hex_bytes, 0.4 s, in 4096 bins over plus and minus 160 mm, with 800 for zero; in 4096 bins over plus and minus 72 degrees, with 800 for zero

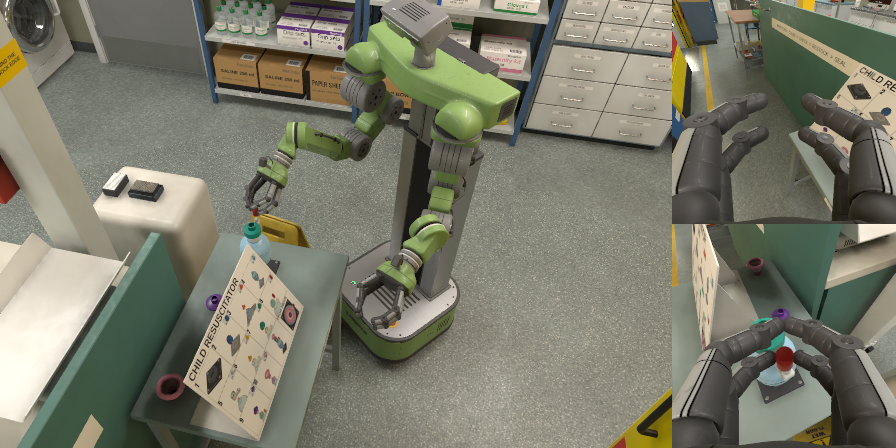R -240 1134 1099, -51 52 -69, -80 1 60, 0, tips 18 -6 146, 18 7 146, -18 16 146, -18 -16 146. L 78 1034 658, -60 28 -75, -78 0 62, 29, tips 19 23 146, 18 -22 146, -18 -23 146, -18 23 147. Base. Camera 1392, 0 74 67, 100 0 0

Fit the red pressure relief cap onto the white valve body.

7EE8018077F58067FEFFF800800800800800800800800800800800800800800800800800800C3B800800800800800800800800800800800800800800800
